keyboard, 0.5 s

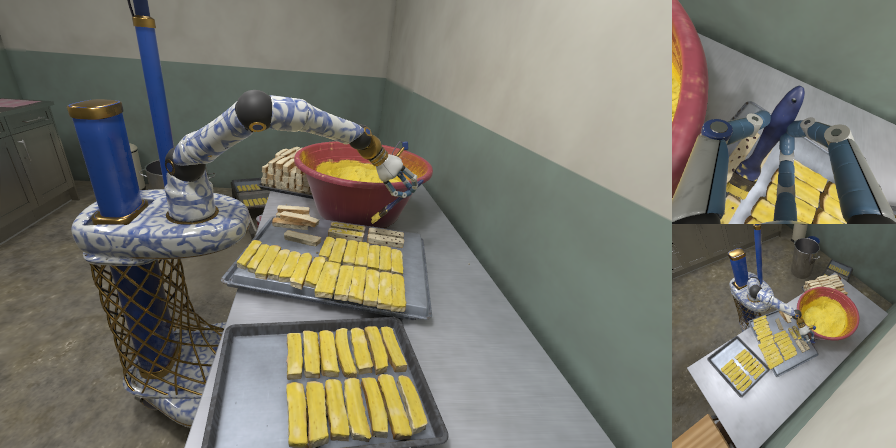R 276 401 1019, 75 66 8, 0 11 -99, 16, tips 0 -26 147, 7 8 142, -7 9 142. Base. Camera 1489, 3 47 88, 100 -7 0

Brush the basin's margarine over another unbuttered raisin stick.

> d15 f60 w10 i1 e9 j3 x15
